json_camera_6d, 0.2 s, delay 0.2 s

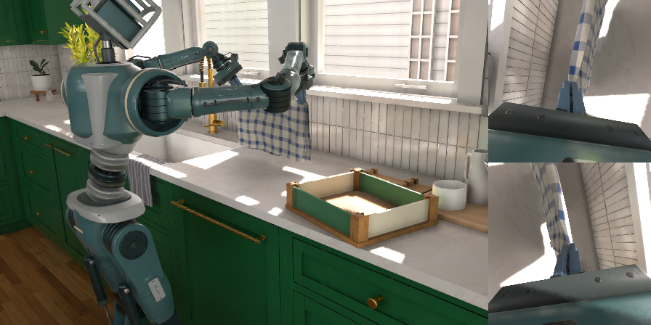R 201 -220 1741, 16 64 75, 65 -65 40, 2. L -8 -282 1987, 59 76 26, -66 64 -39, 2. Base. Camera 545, -4 -96 -27
{"right": {"position": [0.201, -0.220, 1.741], "rotation": [-0.743, -0.424, 0.519, 0.649, -0.646, 0.402], "gripper": 0.002}, "left": {"position": [-0.008, -0.282, 1.987], "rotation": [0.463, -0.062, -0.884, -0.659, 0.643, -0.390], "gripper": 0.002}, "base": [0.000, 0.000, 0.000]}

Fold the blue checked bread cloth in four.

{"right": {"position": [0.168, -0.166, 1.726], "rotation": [-0.747, -0.416, 0.518, 0.640, -0.660, 0.393], "gripper": 0.000}, "left": {"position": [-0.042, -0.229, 1.973], "rotation": [0.462, -0.059, -0.885, -0.654, 0.652, -0.384], "gripper": 0.000}, "base": [0.000, 0.000, 0.000]}
